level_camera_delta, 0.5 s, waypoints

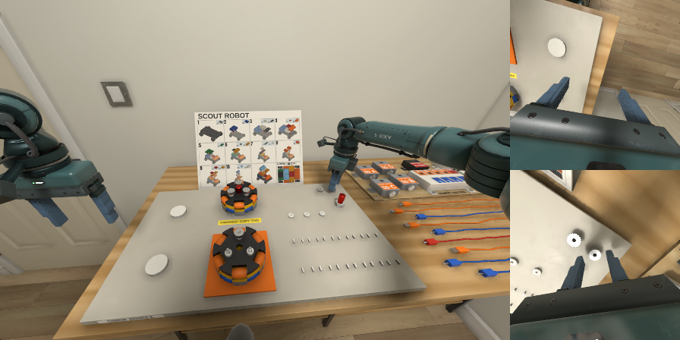R 289 373 497, 0 100 0, 65 0 76, 40. L -347 267 243, 0 100 0, -100 0 -8, 90. Base. Head -4 32. Camera 425, 0 53 85, 100 0 0

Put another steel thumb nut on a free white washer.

R501519500 L501500499 B499500500 E501501
